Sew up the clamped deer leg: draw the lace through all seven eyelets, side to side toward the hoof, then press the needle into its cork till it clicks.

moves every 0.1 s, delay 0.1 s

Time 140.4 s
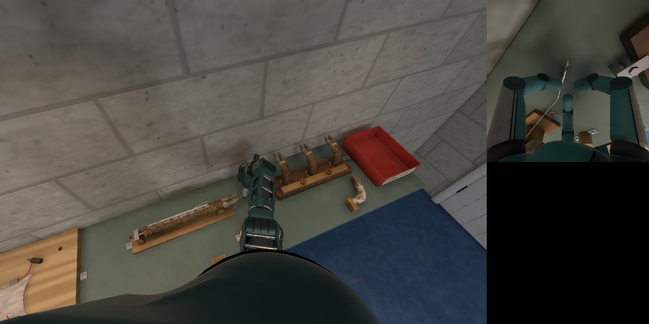C554 R501714365500600500571500429021t500481637i516509636m484509636e506635290 E517554

R487501491500485501500
R488501492500488500500
R492501495499493500500
hold
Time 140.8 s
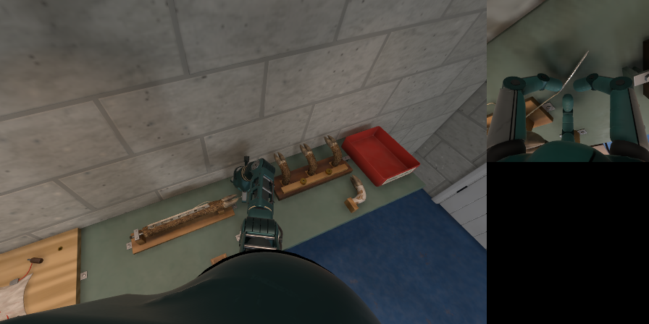C554 R496714362500600501585500448021t500481637i516509636m484509636e506636290 E517554

R500500501500500500500
R501500500
hold
hold
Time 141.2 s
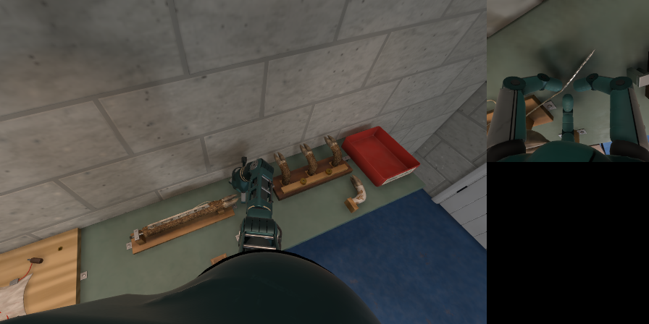C554 R495714361500600500586500450021t500481637i516509636m484509636e505636290 E517554

hold
R501503500
R502506499
R502507499
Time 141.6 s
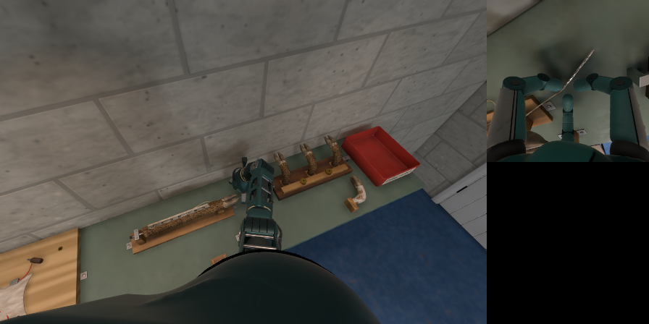C554 R496715361500600500586500450021t500481637i516509636m484509636e506635290 E517554

R502506499
R501505500
R500504500
R500502501
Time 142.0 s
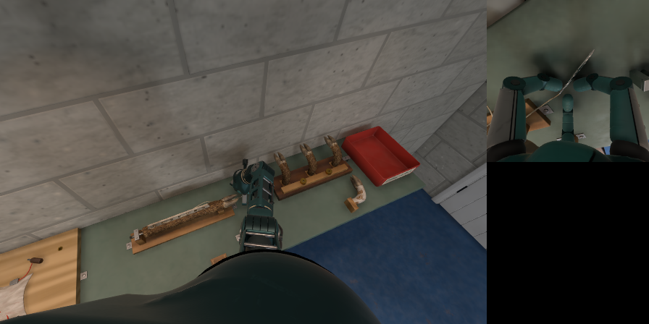C554 R496717361500600500586500450021t500481637i516509636m484509636e506635291 E517554

R500501500
hold
hold
R500502500m501500500
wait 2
R500502500
